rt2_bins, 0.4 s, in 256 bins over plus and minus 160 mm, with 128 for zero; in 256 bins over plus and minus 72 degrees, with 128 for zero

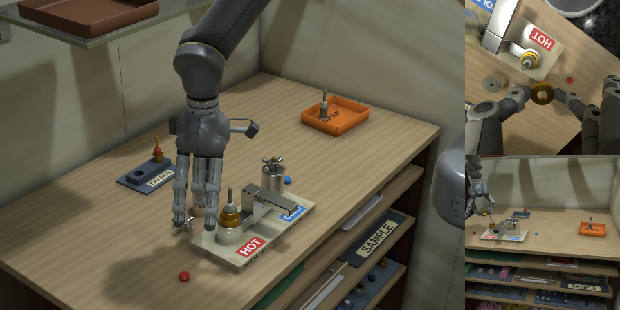R 606 107 152, -1 0 -100, -47 88 0, 34, tips 0 -30 175, 30 107 171, 0 27 178, -30 94 176. Camera -88 923 860, 53 -68 -51, -79 -61 0

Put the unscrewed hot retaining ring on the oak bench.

0 142 157 84 129 128 66 224 128 128 128 128 128 128 128 128 128 128 128 128
